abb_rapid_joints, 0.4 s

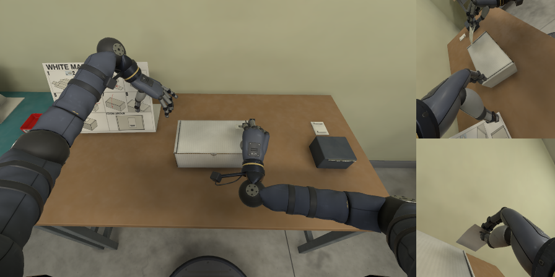R joints 38 37 -85 110 -61 -85 102, 546 -129 1001, 89 -10 -43, 43 -6 90, 0, tips 15 42 123, 23 52 125, 6 53 125, -10 42 56, -22 42 51. L joints 62 24 -41 59 74 -95 -67, 626 199 1001, 0 18 -98, 0 98 18, 88, tips 15 5 124, 24 -98 125, 7 -98 125, -13 -111 120, -38 -123 85. Torso joints 778. Base. Head 0 52. Camera 125 0 1482, 62 0 -79, 0 -100 0
T_ROB_R: MoveAbsJ [37.6,37.2,-85.1,110.5,-61.2,-85.2,101.9], vmax, fine, tool0;
T_ROB_R: g_MoveTo 0.0;
T_ROB_R: Set_thumb [14.7,42.2,123.4];
T_ROB_R: Set_index [23.4,52.4,125.3];
T_ROB_R: Set_middle [5.8,53.3,124.6];
T_ROB_R: Set_ring [-10.5,42.2,55.9];
T_ROB_R: Set_little [-21.9,41.6,51.0];
T_ROB_L: MoveAbsJ [62.2,24.2,-41.0,59.0,73.9,-94.9,-67.5], vmax, fine, tool0;
T_ROB_L: g_MoveTo 87.7;
T_ROB_L: Set_thumb [15.1,4.6,124.3];
T_ROB_L: Set_index [23.6,-98.4,125.4];
T_ROB_L: Set_middle [6.8,-97.7,124.9];
T_ROB_L: Set_ring [-12.7,-111.1,119.8];
T_ROB_L: Set_little [-38.4,-123.5,84.6];
Set_torso [777.9];
Set_base [0.0,0.0,0.0];
Set_head [0.0,52.0];

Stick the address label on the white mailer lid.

T_ROB_R: MoveAbsJ [40.3,23.3,-86.5,99.5,-62.1,-81.3,101.1], vmax, fine, tool0;
T_ROB_R: Set_thumb [16.0,54.3,119.0];
T_ROB_R: Set_index [21.3,43.5,121.7];
T_ROB_R: Set_middle [5.5,46.7,121.1];
T_ROB_R: Set_ring [-10.7,42.5,55.6];
T_ROB_R: Set_little [-21.2,40.8,51.6];
T_ROB_L: MoveAbsJ [62.1,24.2,-41.0,59.1,73.9,-94.8,-67.5], vmax, fine, tool0;
T_ROB_L: g_MoveTo 87.9;
T_ROB_L: Set_thumb [15.0,4.7,124.8];
T_ROB_L: Set_index [23.6,-97.9,125.4];
T_ROB_L: Set_middle [6.7,-97.5,124.9];
T_ROB_L: Set_ring [-12.4,-111.2,119.9];
T_ROB_L: Set_little [-38.2,-123.0,85.0];
Set_head [0.2,51.8];
